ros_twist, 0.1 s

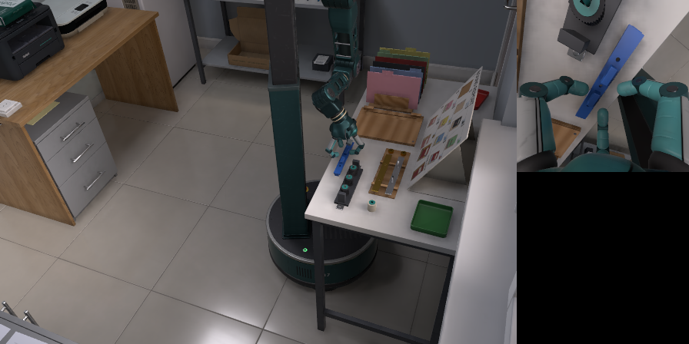R 83 -177 793, 0 0 -100, -93 36 0, 46, tips 0 -31 137, 27 16 136, -27 16 137. Base. Camera -30 -1585 1986, -11 74 -67, 99 5 -11

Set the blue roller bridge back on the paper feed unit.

twist: {linear: {x: -0.004, y: -0.001, z: -0.026}, angular: {x: 0.00, y: 0.00, z: 0.00}}
gripper: {position: 0.047}
thumb: {thumb_x: 0.000, thumb_y: 0.000, thumb_z: 0.000}
index: {index_x: 0.000, index_y: 0.000, index_z: 0.000}
middle: {middle_x: 0.000, middle_y: 0.000, middle_z: 0.000}
cmd_vel: {linear: {x: 0.000, y: 0.000}, angular: {z: 0.00}}
